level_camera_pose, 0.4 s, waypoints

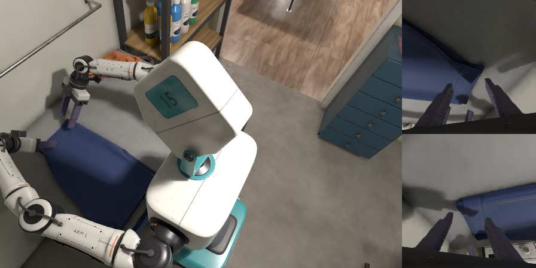R -447 976 674, -37 83 -41, 65 -9 -76, 71. L -505 977 553, 13 84 53, -99 9 10, 71. Base. Camera 1201, 10 83 55, 99 -12 0
R388744419463583459565491424071 L374744388513584553401509510071 B500500500

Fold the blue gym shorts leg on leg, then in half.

R388752419465583457564488424071 L373752388515583553401512509071
